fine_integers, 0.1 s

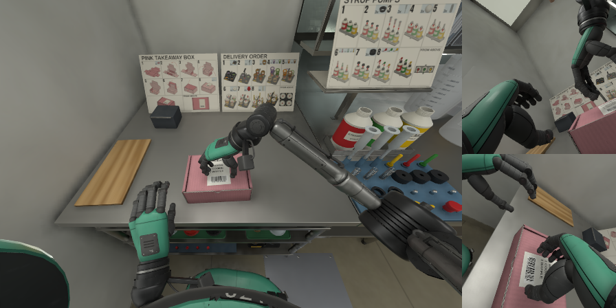R 394 80 121, 0 -3 -100, 9 100 -3, 64, tips 15 9 124, 21 89 125, 5 88 126, -12 84 122, -27 86 109. L 293 201 134, 90 24 -37, -34 -15 -93, 57, tips 15 -11 124, 21 -83 125, 4 -83 126, -13 -83 122, -28 -86 109. Base. Head 7 42. Camera 123 11 507, 67 9 -74, 12 -99 -1
39351,8033,12131,1445,31353,-455,6407,1482,948,12414,2099,8897,12507,472,8813,12560,-1243,8365,12158,-2747,8607,10912,29267,20112,13429,-16683,12057,-8810,5720,1527,-1103,12450,2093,-8334,12529,414,-8312,12554,-1258,-8298,12151,-2775,-8582,10906,0,0,0,1199,7333

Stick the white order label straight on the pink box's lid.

39052,4036,13938,1444,31370,-511,6046,1479,834,12406,2099,8470,12549,382,8523,12514,-1239,8427,12156,-2732,8627,10910,29245,20063,13425,-16677,12058,-8804,6001,1536,-976,12444,2089,-8438,12523,418,-8399,12549,-1295,-8471,12149,-2764,-8648,10897,-14,-3,0,1203,7330
